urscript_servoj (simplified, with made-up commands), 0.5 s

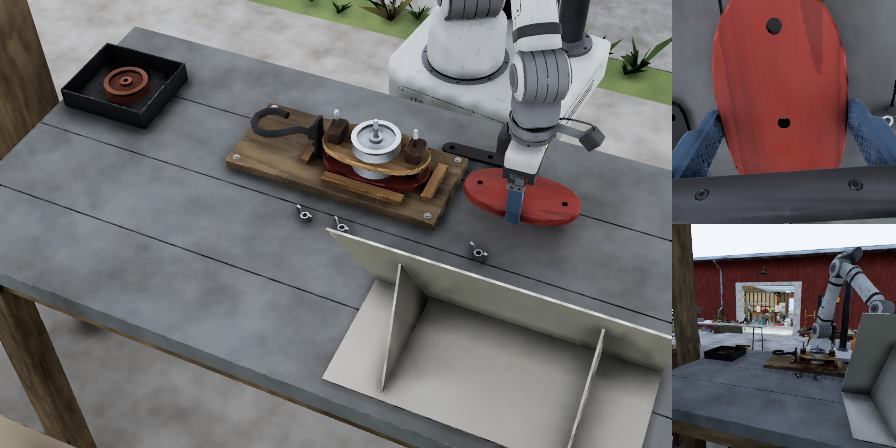R joints -38 16 117 0 46 -62, 412 271 879, 1 0 -100, 99 17 1, 93. Torso joints 387. Base. Camera 1413 615 1932, -56 -39 -73, -53 84 -4
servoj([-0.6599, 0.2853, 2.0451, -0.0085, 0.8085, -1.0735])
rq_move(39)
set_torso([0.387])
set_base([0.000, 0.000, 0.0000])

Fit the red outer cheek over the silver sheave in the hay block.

servoj([-0.5763, 0.1311, 1.9890, -0.0068, 1.0201, -1.1593])
rq_move(67)
set_base([0.000, 0.000, 0.0001])
